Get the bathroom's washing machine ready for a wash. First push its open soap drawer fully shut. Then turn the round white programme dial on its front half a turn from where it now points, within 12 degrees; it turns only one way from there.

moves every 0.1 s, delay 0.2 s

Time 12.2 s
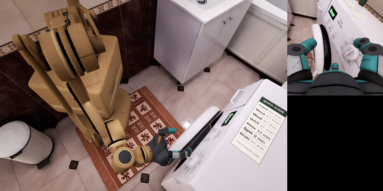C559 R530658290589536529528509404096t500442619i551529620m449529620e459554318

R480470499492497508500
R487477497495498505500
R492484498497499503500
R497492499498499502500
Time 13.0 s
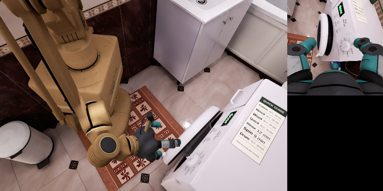C559 R518642290579555527534498406096t500441620i551529620m449529620e451536330

hold
hold
hold
hold
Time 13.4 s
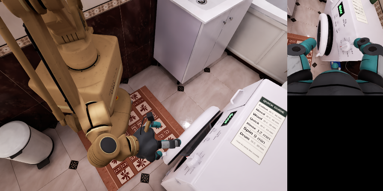C559 R518642290579555527534498406096t500441620i551529620m449529620e451536330

hold
hold
hold
hold
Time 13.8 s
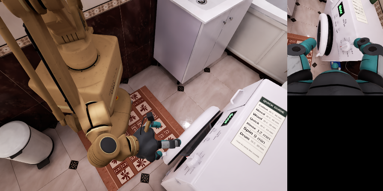C559 R518642290579555527534498406096t500441620i551529620m449529620e451536330

done
